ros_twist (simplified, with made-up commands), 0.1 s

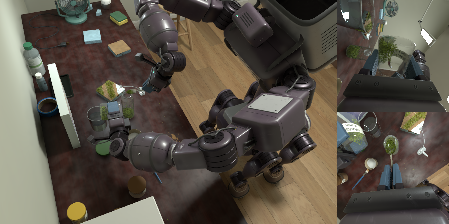R 662 -67 194, 45 -27 -85, -52 -86 0, 7. L 811 -33 150, -12 -99 -1, 3 -1 100, 63. Camera 927 663 1015, -28 -56 -78, -92 39 5

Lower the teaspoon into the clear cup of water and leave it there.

right_twist: {linear: {x: 0.019, y: -0.015, z: 0.023}, angular: {x: 0.17, y: 0.26, z: 0.00}}
right_gripper: {position: 0.000}
left_twist: {linear: {x: 0.000, y: 0.000, z: 0.000}, angular: {x: 0.00, y: 0.00, z: 0.00}}
left_gripper: {position: 0.057}
